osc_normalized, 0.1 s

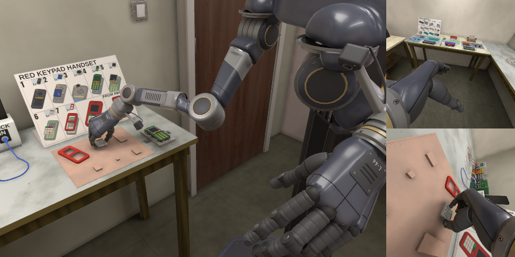R 645 -261 841, 30 -39 -87, 81 58 2, 21, tips 15 21 125, 15 71 126, 6 44 73, -10 40 65, -21 39 59. L 250 421 1136, 61 -33 -72, -52 -85 -5, 96, tips 15 12 123, 21 -106 124, 4 -106 125, -13 -107 122, -28 -104 102. Base. Camera 366 669 1401, -7 -87 -49, -100 9 -1

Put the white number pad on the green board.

[0.000, 0.000, 0.000, 0.000, 0.000, 0.000, 0.59, 0.000, 0.000, 0.000, 0.000, 0.000, 0.000, 0.000, 0.000, 0.000, 0.000, 0.000, 0.000, 0.000, 0.000, 0.000, 0.000, 0.000, 0.000, 0.000, 0.000, 0.000, -1.00, 0.000, 0.000, 0.000, 0.000, 0.000, 0.000, 0.000, 0.000, 0.000, 0.000, 0.000, 0.000, 0.000, 0.000, 0.000, 0.000, 0.000, 0.000]
